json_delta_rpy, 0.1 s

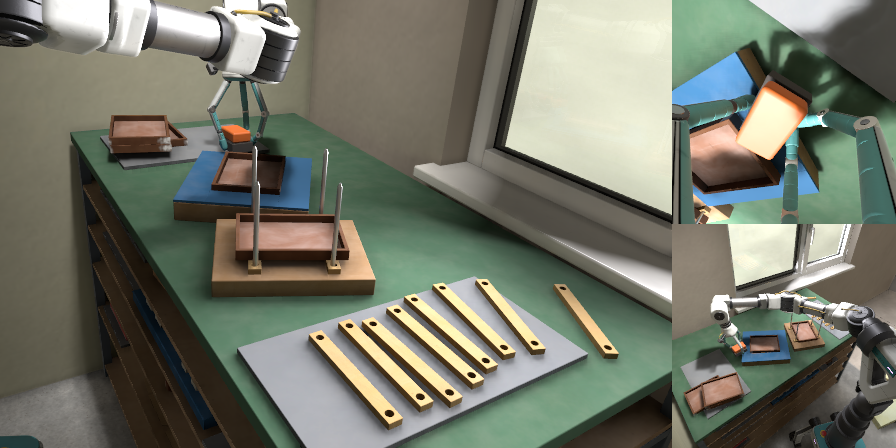R 550 -482 857, -22 -3 -97, 44 -90 -7, 36, tips 0 -42 199, 6 14 194, -4 14 194. Base. Camera -722 -490 1290, 88 -16 -44, -14 -99 8

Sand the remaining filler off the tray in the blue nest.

{"arm": {"position": {"x": -4.8, "y": -15.4, "z": -1.5}, "grip": 0.12}, "base": {"forward": 0.0, "left": 0.4, "turn_left": 0.0}}
